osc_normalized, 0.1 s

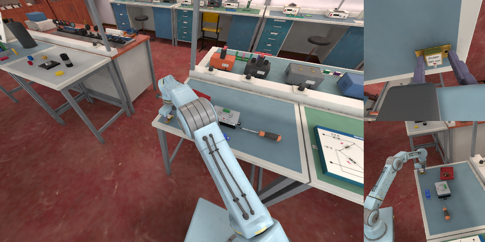R 499 517 23, -1 1 -100, -100 5 1, 44. Camera 12 218 599, 60 28 -75, 42 -91 0

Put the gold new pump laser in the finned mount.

[-0.004, 0.001, -0.004, 0.000, 0.000, 0.000, -0.21]
